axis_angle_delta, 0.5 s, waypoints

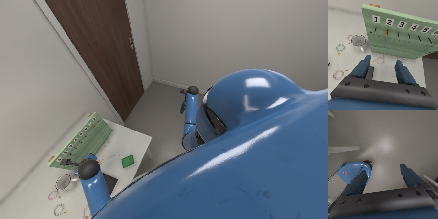R 373 -511 202, 8 -3 -100, 8 -100 4, 94. L 455 239 262, 59 34 -73, 49 -87 0, 70. Base. Camera 86 -45 943, 44 -36 -82, -63 -78 0

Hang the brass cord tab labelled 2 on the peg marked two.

done
